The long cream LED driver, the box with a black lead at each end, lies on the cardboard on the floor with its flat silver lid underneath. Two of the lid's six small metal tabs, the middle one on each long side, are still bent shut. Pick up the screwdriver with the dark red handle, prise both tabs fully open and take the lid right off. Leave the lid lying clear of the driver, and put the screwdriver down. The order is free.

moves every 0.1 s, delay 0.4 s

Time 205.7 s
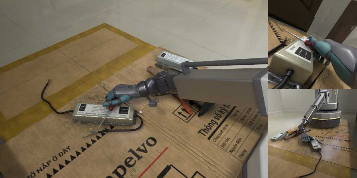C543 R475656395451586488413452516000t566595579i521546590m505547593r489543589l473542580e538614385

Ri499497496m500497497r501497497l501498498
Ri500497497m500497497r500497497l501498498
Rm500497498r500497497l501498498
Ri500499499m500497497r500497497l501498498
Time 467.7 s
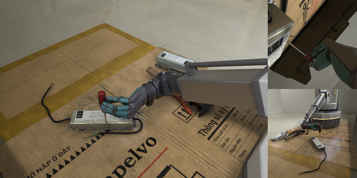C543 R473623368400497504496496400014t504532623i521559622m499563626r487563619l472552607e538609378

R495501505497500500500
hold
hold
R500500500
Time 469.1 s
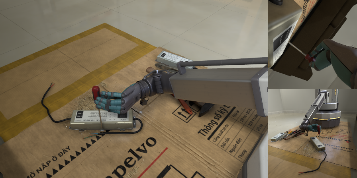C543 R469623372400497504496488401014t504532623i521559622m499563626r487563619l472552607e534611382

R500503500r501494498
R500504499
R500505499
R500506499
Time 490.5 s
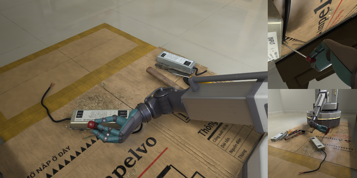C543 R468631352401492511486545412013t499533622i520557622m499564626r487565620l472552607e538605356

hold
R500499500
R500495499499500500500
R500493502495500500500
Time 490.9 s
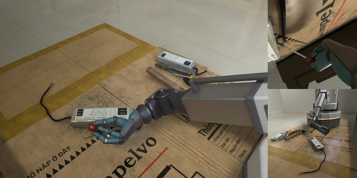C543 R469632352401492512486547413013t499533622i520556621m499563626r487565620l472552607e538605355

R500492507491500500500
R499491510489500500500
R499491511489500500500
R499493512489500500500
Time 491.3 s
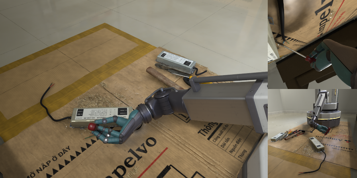C543 R469630352401493512486545412013t501532622i521556621m500563626r487565620l472552607e538604356

R500493512489500500500
R500494513488500500500
R500494513488500500500
R499494513488500500500
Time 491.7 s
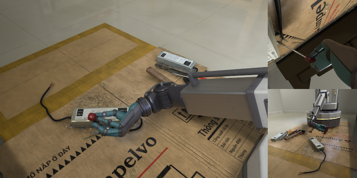C543 R468627357401495513486531406013t501532622i521556621m500563626r487565619l472552607e537604361

R499494513489500500500t520551468i499476489r501494498
R500496511491500500500
R500497508493500500500
R500499505496500500500
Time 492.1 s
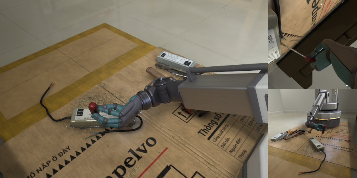C543 R468624362401498513486515402013t501532622i521556621m500563626r487564619l472552607e537604367

hold
hold
hold
hold
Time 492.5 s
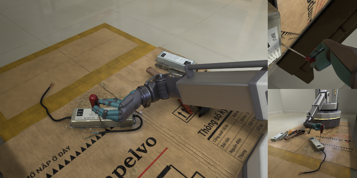C543 R468623366401499514486504401013t500532622i521556621m500563626r488565619l472552607e537605371

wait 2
Rt514529488i500504501m505490496r499492500
Rt515530487i500506501m505489495
Rt513530487i499506501
Rt506527488i499498499m502485494r501493499
Rt501524489i499490499m502485495r501495500
Rt499523489
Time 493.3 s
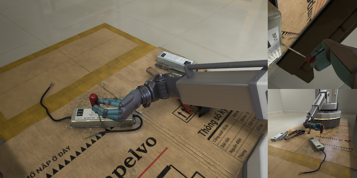C543 R468623366401499514486504401015t504533622i521561623m502565626r487564620l472552607e537605371

Rt499522489i499490499m502485495r500494500
hold
hold
hold
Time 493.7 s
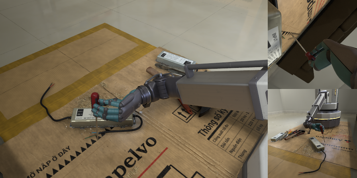C543 R468623366401499514486504401017t511536622i521568623m504567627r486563622l472552607e537605371

R499500499500504501500
R499500497501508501500
R500500496501512502500
R500500495502514503500
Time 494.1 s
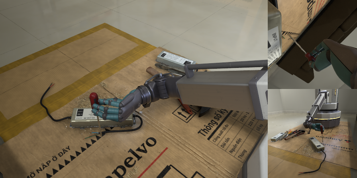C543 R468623366401499514486504401017t508534622i520566623m506566627r485563623l472552607e537605371

R500501495502516503500
R500501494502517503500
R499500495502516503500
R499501495502514503500
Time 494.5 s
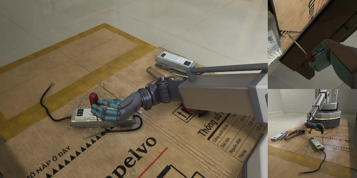C543 R468623365403497526474505404017t508534622i520565623m506566627r485563623l472552607e539606363

R499501497502511502500
R500501498501507501500
hold
R500500499500501500500
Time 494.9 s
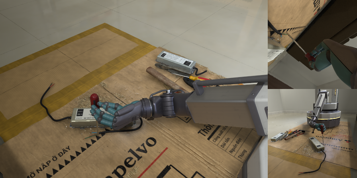C543 R468623364412492547453507412017t508534622i520565623m506566627r485563623l472552607e541607350

hold
hold
hold
hold
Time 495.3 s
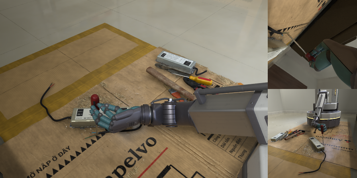C543 R468623363417490554445507417017t508534622i520565623m506566627r485563623l472552607e541607346

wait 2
R500496503501500500500
R500493505502499499500
R501495503506497498500
R502499500509495498500
R502502499511494497500
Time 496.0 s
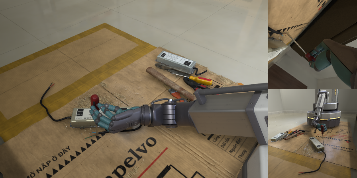C543 R468622363417490554445508417017t508534622i520565623m506566627r485563623l472552607e541607347

R502503499512493496500
R503503499513493496500
R503503499512494497500
R502503500509495498500
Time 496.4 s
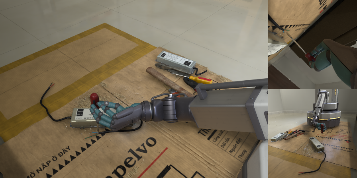C543 R468621364413487548451519415017t508534622i520565623m506566627r485563623l472552607e542605350

R502503500506496498500
hold
R500500500501500499500
hold
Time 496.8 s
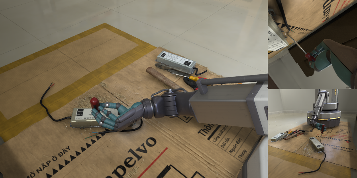C543 R469623363409483537459535416017t508534622i520565623m506566627r485563623l472552607e542603353

R500500500500500500500
hold
hold
hold
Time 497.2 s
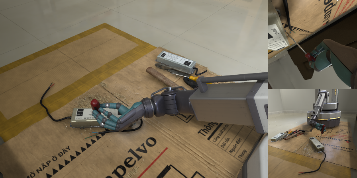C543 R470623363408484535461538416017t508534622i520565623m506566627r485563623l472552607e542603353

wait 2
R499502501
R498504502
R499506503
R500506502
R500506502
R500505501
R500504501
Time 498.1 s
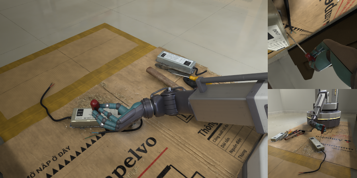C543 R469624363408484535461538416017t508534622i520565623m506566627r485563623l472552607e542604354

hold
hold
hold
hold
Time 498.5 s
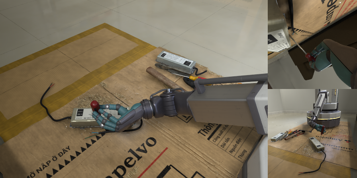C543 R469626364408483535461538416017t506534621i520565623m506566627r485563623l472552607e541606354

R501503498504497499500
R501504495508494498500
R501505494509493498500
R501505494509493497500
R501505494509493497500
R501506494510493497500
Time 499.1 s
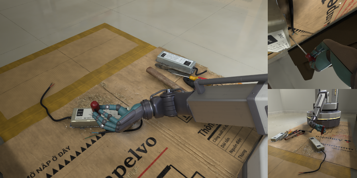C543 R469626363407483532464541416017t506534621i519565623m506566627r485563623l472552607e541606355

R500506494509493497500
R500506494509495497500
R500506493510497498500
R501506493510499499500
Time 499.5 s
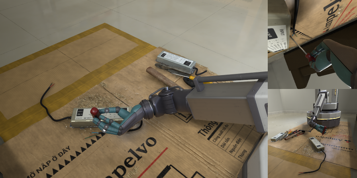C543 R469627359404482520474553419017t506534621i519565623m506566627r485563623l472552607e540604356

R501507493509499499500
R501507494508500499500
R500505496506500500500
hold
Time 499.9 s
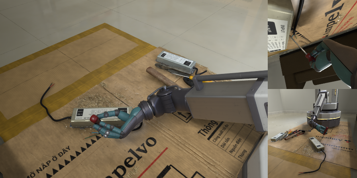C543 R469629356402483512480563425017t506534621i519565623m506567627r485563623l472552607e540603354

hold
hold
R501504498504497497500
R501506496508495495500
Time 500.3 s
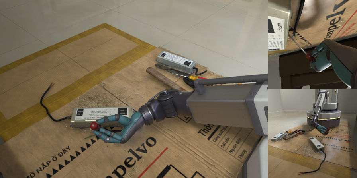C543 R470631354402481510479570432017t505535621i519565623m506567627r485564623l472552607e540604352

R501507495509494495500
R500506495509495495500
R500507495509497497500
R500507495509498499500
R500505497506499499500
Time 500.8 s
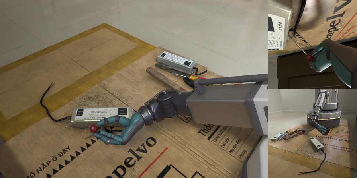C543 R470632352401484505485575436016t505535621i519565623m506567627r485563623l472552607e539602351

R500502499
hold
R500500500500500500500
hold
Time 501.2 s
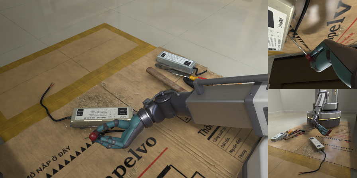C543 R470635350401487499490583445013t504537620i519564623m507566627r485561623l472552607e539602349

hold
hold
hold
hold
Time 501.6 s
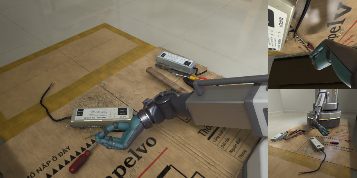C543 R470635350401488499490583446000t508551615i520559622m506558624r486557621l472552607e539602349

hold
hold
R500491500t505491505i501500500m499498498r501502498l500504501
R500481500t505482508i501503501m498503499r501506499l500514501
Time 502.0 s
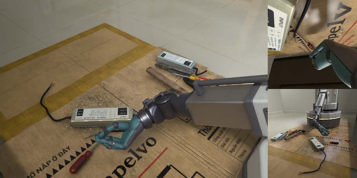C543 R470635350401488499490583446000t508551615i520559622m506558624r486557621l472552607e539602349

R500472500t505479507i501506501m499507499r501509499
R500468500t504482504i501509501m499511500r501507499l500514500
R500465500t502486501i500511501m499512500r500508499l501511500
R500467500t501488500i500511500m499511500r500510499l500511499
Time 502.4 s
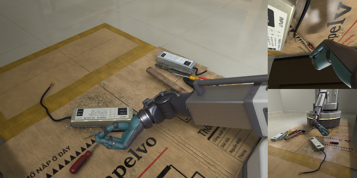C543 R470632350401488499490583446000t510548617i520559622m506558624r487557620l472554607e539598349

R500473500t500488500i500511500m500511500r500512500l500512498
R500481500t500488500i500511500m500511500r500514500l500511498
R500491500i500508499l500508498
Ri500504499
